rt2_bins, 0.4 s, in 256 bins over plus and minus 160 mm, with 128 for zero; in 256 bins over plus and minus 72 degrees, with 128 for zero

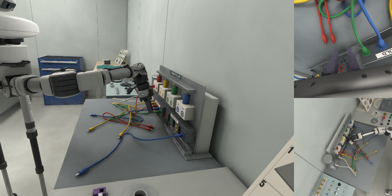R 858 157 891, 36 -3 -93, 3 100 -2, 22. Base. Camera 926 -680 1240, -10 94 -32, 99 13 5

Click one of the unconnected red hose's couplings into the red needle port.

0 127 110 107 128 128 119 204 128 128 128
